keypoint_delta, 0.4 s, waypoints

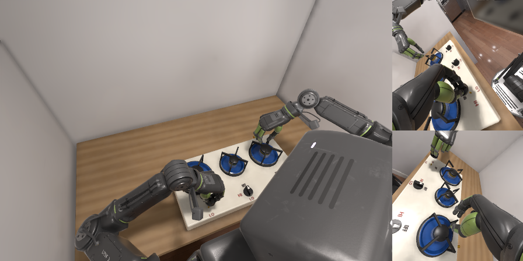R 306 618 516, 0 100 0, -99 0 -11, 20, tips 15 29 124, 24 64 125, 7 64 125, -10 40 66, -21 39 59. L 72 652 274, 0 100 0, -94 0 -34, 7, tips 15 -38 124, 24 -60 125, 7 -59 126, -10 -42 56, -22 -42 51. Base. Camera 799, 3 74 67, 100 -3 0

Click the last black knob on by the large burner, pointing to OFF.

R500500500505500500496500499t500500500m500500500r500500500l501500500 L499509502509500500496500494t501486495i499506498m499507497r500500500l500500500 B500500500
